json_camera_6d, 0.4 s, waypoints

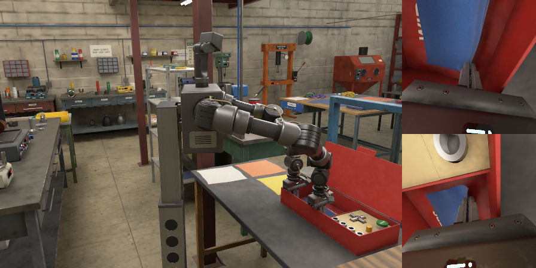R 554 383 1446, 12 95 29, -92 22 -32, 2. L 486 341 1617, 13 95 28, -93 21 -31, 2. Base. Camera 773, -3 -97 -25
{"right": {"position": [0.554, 0.383, 1.446], "rotation": [0.362, 0.224, -0.905, -0.924, 0.216, -0.316], "gripper": 0.002}, "left": {"position": [0.486, 0.341, 1.617], "rotation": [0.357, 0.220, -0.908, -0.926, 0.215, -0.312], "gripper": 0.002}, "base": [0.000, 0.000, 0.000]}

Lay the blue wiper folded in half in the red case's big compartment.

{"right": {"position": [0.554, 0.383, 1.446], "rotation": [0.363, 0.224, -0.905, -0.924, 0.216, -0.317], "gripper": 0.022}, "left": {"position": [0.486, 0.341, 1.617], "rotation": [0.358, 0.220, -0.907, -0.925, 0.215, -0.313], "gripper": 0.020}, "base": [0.000, 0.000, 0.000]}
